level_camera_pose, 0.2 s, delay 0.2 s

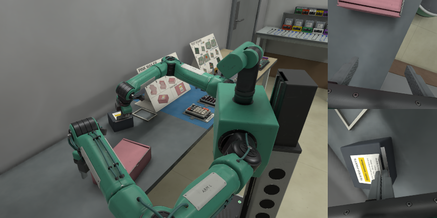R -228 711 1106, -19 91 36, 43 41 -81, 1. L -239 633 576, 0 100 0, 89 -1 -45, 90. Base. Camera 812, 0 52 86, 100 0 0
R443678527481591536543541419001 L440658394500600500589499455090 B500500500

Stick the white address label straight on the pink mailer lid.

R443677527481591536543541420000
